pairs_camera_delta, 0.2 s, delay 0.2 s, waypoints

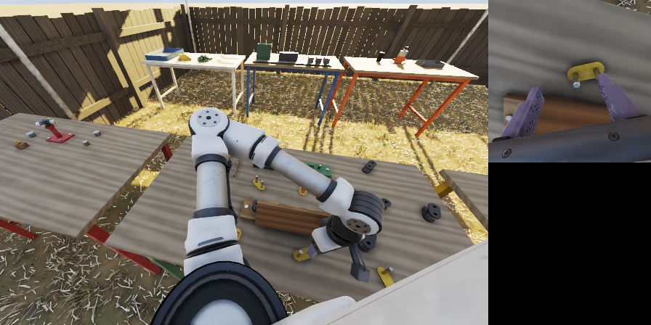R 230 254 476, 1 71 71, -97 18 -17, 68. Base. Camera 618, 0 -71 -71

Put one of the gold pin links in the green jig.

position x=-1 y=-1 z=+0 rotation rx=+0.0 ry=-0.2 rz=-0.3 | base forward=+10 left=+26 turn_left=+0.0
